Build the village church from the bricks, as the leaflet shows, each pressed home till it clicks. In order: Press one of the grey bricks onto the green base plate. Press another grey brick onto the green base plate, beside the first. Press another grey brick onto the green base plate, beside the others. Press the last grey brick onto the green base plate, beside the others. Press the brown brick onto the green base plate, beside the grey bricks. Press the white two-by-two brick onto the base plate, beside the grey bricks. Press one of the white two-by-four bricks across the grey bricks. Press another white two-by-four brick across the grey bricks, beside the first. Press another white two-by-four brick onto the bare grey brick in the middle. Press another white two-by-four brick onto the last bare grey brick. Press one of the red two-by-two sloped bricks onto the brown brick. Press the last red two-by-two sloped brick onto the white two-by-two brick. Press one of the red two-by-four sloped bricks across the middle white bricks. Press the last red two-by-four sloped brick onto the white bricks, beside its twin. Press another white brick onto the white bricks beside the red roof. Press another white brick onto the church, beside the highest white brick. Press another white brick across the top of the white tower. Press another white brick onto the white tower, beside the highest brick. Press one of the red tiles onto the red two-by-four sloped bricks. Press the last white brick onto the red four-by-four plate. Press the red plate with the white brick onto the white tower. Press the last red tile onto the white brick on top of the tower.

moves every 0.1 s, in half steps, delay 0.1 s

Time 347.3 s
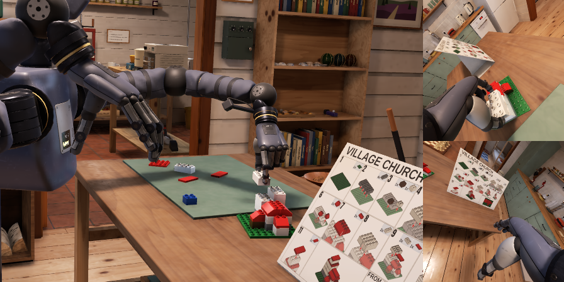C511 R465546463500600500600500497096t515488623i521606624m504606625r487607622l472604602e382550454 L538593617499600501484499599039t515491624i516419626m507455563r490457556l478458551e476541689

L500508503
L499502502
hold
hold
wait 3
L504510498500504500500t500471495i504528494
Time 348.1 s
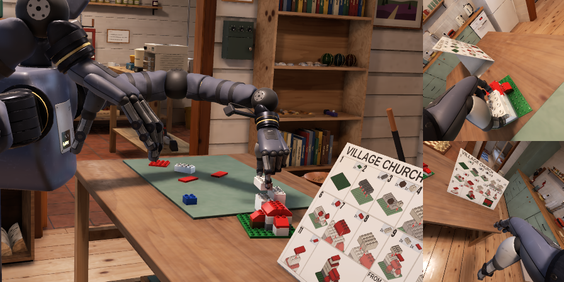C511 R465546464500600500600500497096t515488623i521606624m504606625r487607622l472604602e382550454 L539595616500600500484500599039t516491624i514419625m507455563r490457556l478458551e476543689

L507520498502508501500
L507524498
L507520500500502500500
L504514501
L502510501
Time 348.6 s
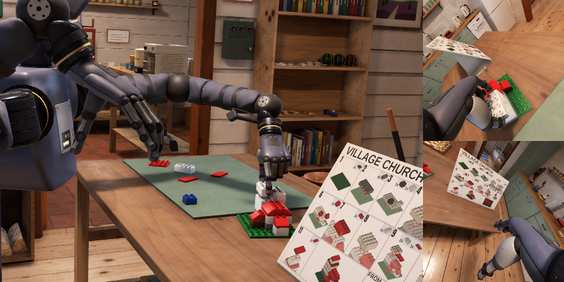C511 R465546464500600500600500497096t515488623i521606624m504606625r487607622l472604602e382550454 L541600616499600500488500599039t515491624i515419625m507455563r490457556l478458551e478546687

L500508500
L500508500
hold
hold
hold
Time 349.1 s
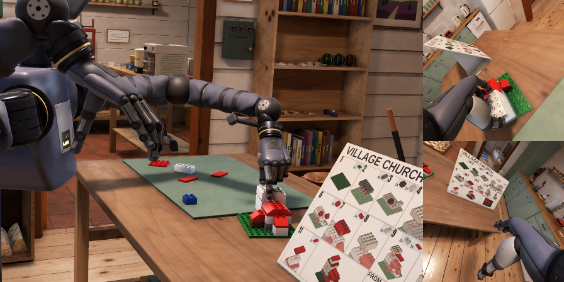C511 R465546464500600500600500497096t515488623i521606624m504606625r487607622l472604602e382550454 L541602616500600500488500599039t515491624i515419625m507455563r490457556l478458551e478547687

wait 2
L500512500t502459491i505540488
L500524500502500501500t503455488i506544485e505504494
L500534500504502501500t503452486i506546483e503502492
L500542500506502502500e503510492
L502540501t504452486
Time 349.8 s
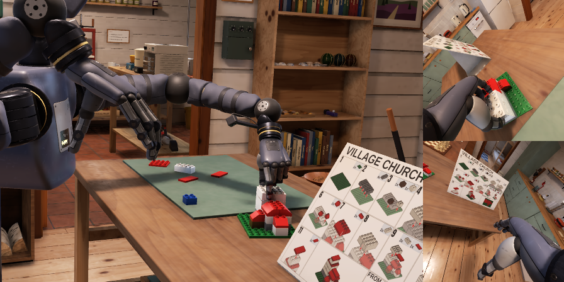C511 R464546464500600500600500497096t515488623i521606624m504606625r487607622l472604602e382550454 L541603616500600501488499599039t515492624i514420624m507455563r490457556l478458551e479546686

L502534501505500504500
L500518503500500503500
L500502503498502503500
L502500501
L500500500
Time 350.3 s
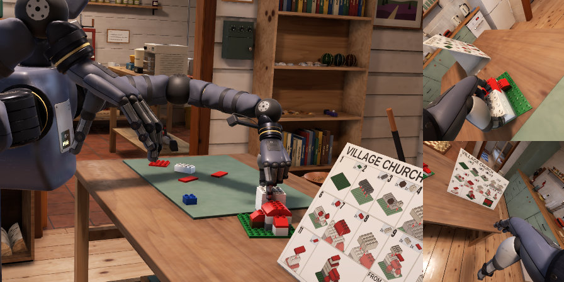C511 R465546464500600500600500497096t515488623i521606624m504606625r487607622l472604602e382550454 L541603616499600501488499599038t515490624i515419624m507455563r490457556l478458551e478547686

L498500499498500499500
hold
hold
L500500500t503456488i505544486
L500498500t503460491i505541489
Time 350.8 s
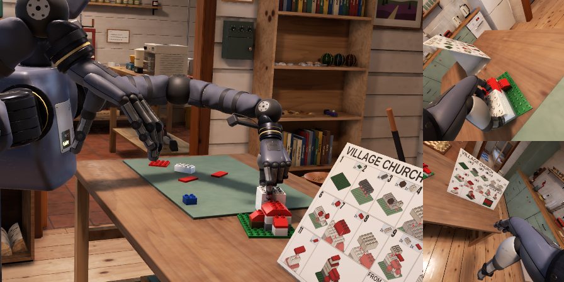C511 R465546464500600500600500497096t515488623i521606624m504606625r487607622l472604602e382550454 L541603616499600500488500599038t515490624i515418624m507455563r490457556l478458551e478547686

Lt503463492i503538490
Lt504465493i498536491
Lt506467494i499535492
Lt507467494i502533492
Lt505467494i503532493
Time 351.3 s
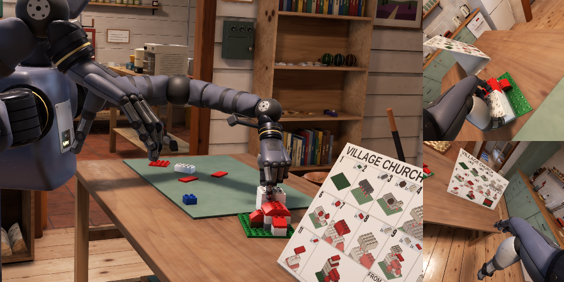C511 R465546464500600500600500497096t515488623i521606624m504606625r487607622l472604602e382550454 L541602616499600500488500599039t515491624i516419625m507455563r490457556l478458551e478547687

Lt504468495i502531493
hold
hold
L500510500503500500500t503463492i505535491
L500520500t503453487i506544485
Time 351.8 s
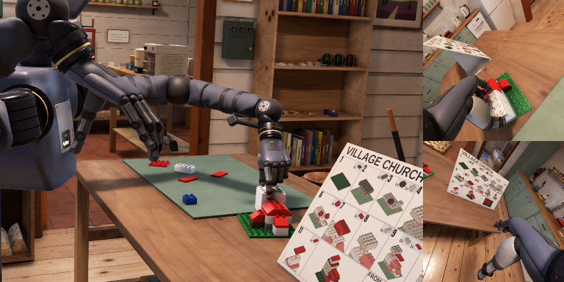C511 R465546464500600500600500497096t515488623i521606624m504606625r487607622l472604602e382550454 L541602616499600500488500599039t516492624i514419625m507455563r490457556l478458551e478547687

L498530499504500498500t503452486i506545484
L498540499506500499500
L497542500506500502500i505545484
L499538502t503451486
L500520503502502504500
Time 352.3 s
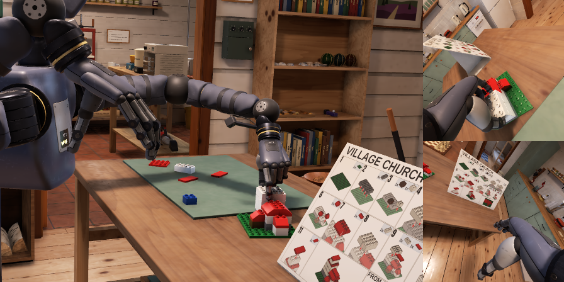C511 R464546464500600500600500497096t515488623i521606624m504606625r487607622l472604602e382550454 L540603616502600502488499599039t515492624i514421624m507455563r490457556l478458551e478547686

L502502504498500506500e500494500
L503498502496500505500e500496500
hold
hold
hold
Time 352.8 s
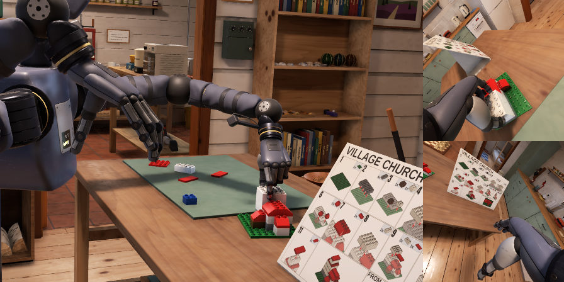C511 R465546464500600500600500497096t515488623i521606624m504606625r487607622l472604602e382550454 L541603616499600500488499599039t516491624i513420624m507455563r490457556l478458551e478547686

L500498500t502455488i507543486
Lt502459491i507539489
Lt501462492i505537490
Lt503464493i501535491
Lt506466494i499533492
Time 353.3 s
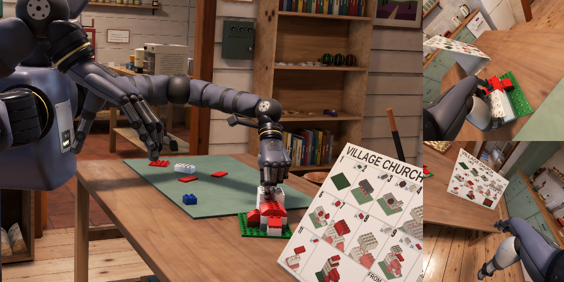C511 R465546464500600500600500497096t515488623i521606624m504606625r487607622l472604602e382550454 L541603616499600500488500599039t512491624i518420625m507455563r490457556l478458551e478547686

Lt507467494i502532492
hold
Lt505468495i501531493
hold
Lt501468495i505530494
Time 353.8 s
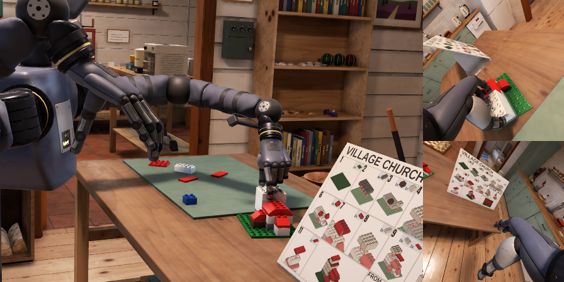C511 R465546464500600500600500497096t515488623i521606624m504606625r487607622l472604602e382550454 L541603616499600500488500599039t517492624i513420625m507455563r490457556l478458551e478547686

L500498500t501476497i504523496
L500496500t500492500i501508500
Lt500501500i499499500
L499494502t500502500i499498500
L499492502t500503500i499497500
L500486500t500504500i500496500
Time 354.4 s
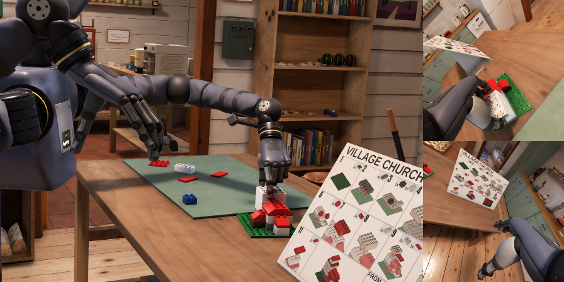C511 R465546464500600500600500497096t515488623i521606624m504606625r487607622l472604602e382550454 L541602616499600500488500599043t517494624i513417625m507455563r490457556l478458551e478546687

L500480500t499506500i501491500m500501505r500502504l500500503
L500476503t498504500m500501506r500501503l500501503
L501476506t498501500i501495500m500500506r500502507l501502506
L501484506i501499500m500500506r500501504l500501503
Lt500498500m500500506l500500503
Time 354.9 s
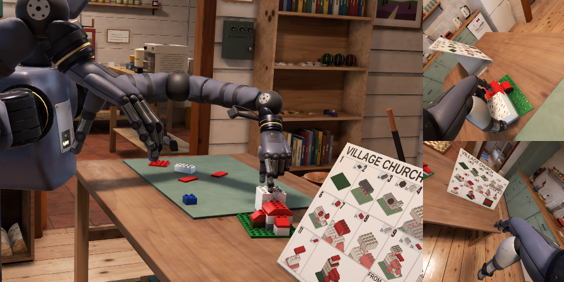C511 R465546464500600500600500497096t515488623i521606624m504606625r487607622l472604602e382550454 L541596617499600500488500599052t515500624i514408625m507456569r490459561l478460555e478544687

Lr500500502l500500502
Lt500499500r500500502
hold
Lt516493501i501491498m499500505r500500502l501500501
Lt544467494i504475492m498490532r500502517l501503506
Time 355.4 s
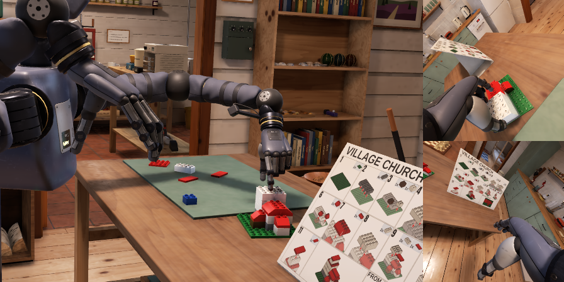C511 R465546464500600500600500497096t515488623i521606624m504606625r487607622l472604602e382550454 L541596617499600500488500599050t515498624i515409625m507456574r490459564l478460558e478544687

Lt556441478i507464485m497447551r496476549l497494529
Lt539423460i509460477m498402530r492424549l487461545
L500500500t500425454i508475483m500401496r493401520l478424526
L500500500500500497500t485451468i505487490r496421489l482424500
Lt482476485i502495494m501487491l494456487
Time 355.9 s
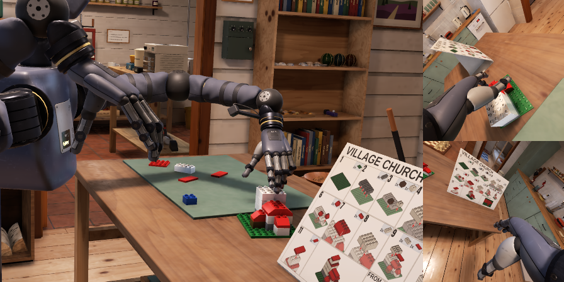C511 R465546464500600500600500497096t515488623i521606624m504606625r487607622l472604602e382550454 L541596617499600500488500599034t572409581i525362603m504358613r483379615l461409604e478544687

L500500500500500500500t495498500i497507507m500507506r500490491l499489492
Lt496513509i491537524m499546521r501519512l501507504
L500500500t490528514i491569526m500588500r504566515l507541513
Lt477540510i495574515m502592464r507595484l516572492
Lt467545497i500556501m503559453r506577455l516567468
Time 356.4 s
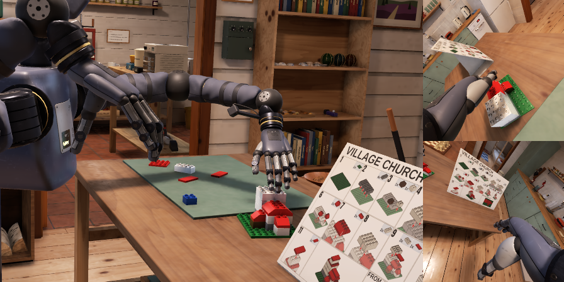C511 R465546464500600500600500497096t515488623i521606624m504606625r487607622l472604602e382550454 L541596617500600500488500599000t555409584i518394624m503397626r484384616l460395598e478544687

Lt474533493i501526496r504536453l519536460
Lt485517494i500509497l508507476
Lm500501494r500501493l501500490
Lt496501499r500500495l500500494
L500506500t497501499l500500496
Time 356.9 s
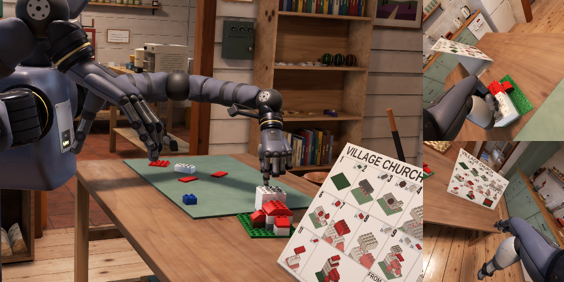C511 R465546464500600500600500497096t515488623i521606624m504606625r487607622l472604602e382550454 L541596617500600500488500599000t524455581i517451625m506456578r490460570l478461564e478544687

L500512500t499501499i500499500
L500516500t499500499
L500516500i500498501
L500520500t499500500
L499524502
